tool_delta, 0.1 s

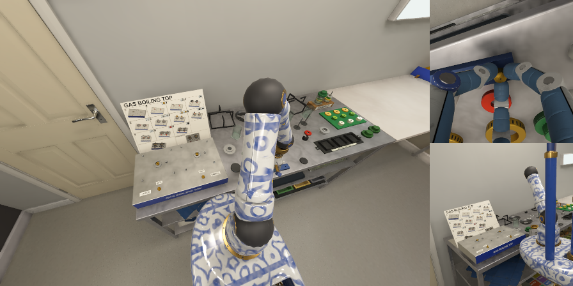R 291 706 395, 0 100 0, -86 -1 52, 10, tips 0 -13 146, 10 6 147, -12 7 146. Base. Camera 1595, 0 77 64, 100 0 0

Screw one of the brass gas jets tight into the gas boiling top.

R498499497500499500491t500509496i488493493m511493494 B500500500
